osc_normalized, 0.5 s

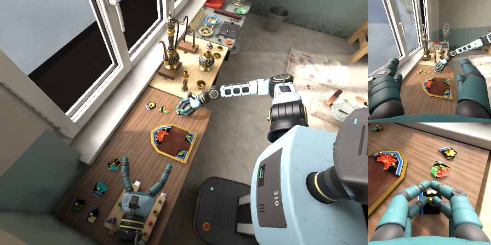R 464 -409 34, 73 30 -61, 38 -93 0, 0, tips 19 -6 131, 19 7 131, -19 13 131, -19 -11 132. L 475 21 339, 10 -99 -7, -99 -9 -8, 112, tips 19 66 131, 19 -66 131, -19 -66 131, -19 66 131. Base. Camera 362 142 869, 7 -49 -87, -97 -23 6

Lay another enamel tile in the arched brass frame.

[0.002, -0.002, 0.125, 0.000, 0.000, 0.000, 1.00, 0.000, 0.000, 0.000, 0.000, 0.000, 0.000, 0.000, 0.000, 0.000, 0.000, 0.000, 0.000, 0.001, -0.003, 0.000, 0.000, 0.000, 0.000, -1.00, 0.000, 0.000, 0.000, 0.000, 0.000, 0.000, 0.000, 0.000, 0.000, 0.000, 0.000, 0.000, 0.000, 0.000, 0.000]
